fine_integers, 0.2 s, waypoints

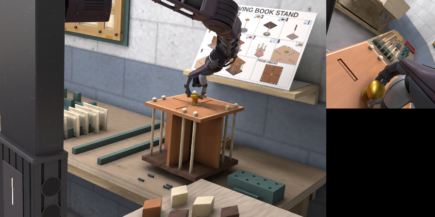R 473 -96 283, 0 0 -100, -29 96 0, 33, tips 13 16 105, 20 62 106, 5 62 105, -8 33 55, -18 33 50. Base. Camera -729 -1256 696, 65 71 -27, 75 -66 6
47267,-9598,28323,-4667,31049,2,3312,1298,1589,10473,2045,6171,10555,534,6150,10532,-797,3346,5527,-1823,3268,4983,0,0,0

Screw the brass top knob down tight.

47240,-9698,28357,-5595,30909,17,1796,1297,2336,10322,1937,5885,10454,535,5973,10431,-798,3342,5427,-1816,3265,4925,-16,-11,-5
